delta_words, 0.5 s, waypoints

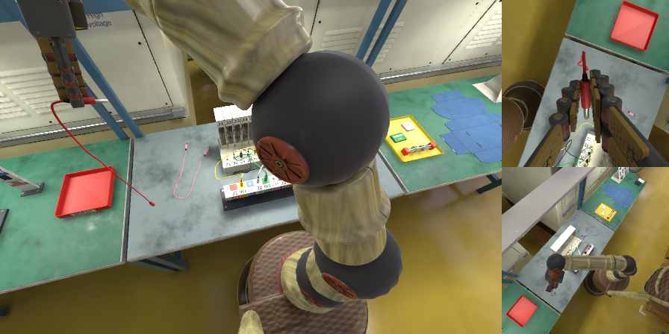R -343 271 328, -31 94 -15, -58 -6 81, 12. Base. Camera 921, 0 86 52, 100 0 0

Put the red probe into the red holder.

R left 25 down 36 away 7 tipaway 4 ccw 18 tipright 4 close 5 B500500500
